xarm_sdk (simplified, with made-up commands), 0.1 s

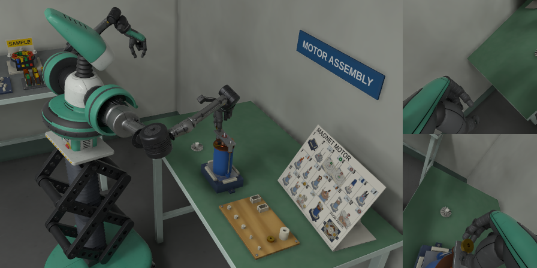R 401 -424 237, -1 -1 -100, 57 82 -1, 21, tips 15 26 124, 24 61 126, 6 63 126, -10 40 66, -21 39 59. L 410 183 339, -1 0 -100, -91 42 1, 8, tips 15 -31 124, 15 -63 126, 7 -44 74, -10 -40 66, -22 -39 59. Base. Camera -631 -1512 1161, 55 64 -54, 77 -64 3
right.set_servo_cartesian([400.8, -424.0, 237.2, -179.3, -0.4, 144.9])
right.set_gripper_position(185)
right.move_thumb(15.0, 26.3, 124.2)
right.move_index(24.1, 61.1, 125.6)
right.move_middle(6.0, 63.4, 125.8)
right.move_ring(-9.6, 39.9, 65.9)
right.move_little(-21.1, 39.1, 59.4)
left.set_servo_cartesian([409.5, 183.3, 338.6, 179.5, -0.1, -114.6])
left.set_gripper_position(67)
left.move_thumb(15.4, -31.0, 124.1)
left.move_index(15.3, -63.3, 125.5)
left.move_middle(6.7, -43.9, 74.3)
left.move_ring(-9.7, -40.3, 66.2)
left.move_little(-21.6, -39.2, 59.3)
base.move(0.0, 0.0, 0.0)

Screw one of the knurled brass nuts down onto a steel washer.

right.set_servo_cartesian([401.7, -424.8, 236.8, -179.8, 0.1, 116.4])
right.set_gripper_position(25)
right.move_thumb(16.0, 42.3, 120.2)
right.move_index(22.1, 52.0, 122.6)
right.move_middle(6.0, 55.4, 121.8)
right.move_ring(-9.6, 39.9, 62.9)
right.move_little(-21.1, 39.1, 57.3)
left.set_servo_cartesian([410.3, 183.1, 338.3, 179.5, -0.1, -114.5])
left.set_gripper_position(65)
left.move_thumb(15.4, -31.3, 124.2)
left.move_index(14.8, -62.4, 125.0)
left.move_ring(-9.6, -40.3, 66.1)
left.move_little(-21.2, -38.9, 58.7)
base.move(0.0, -0.1, 0.0)
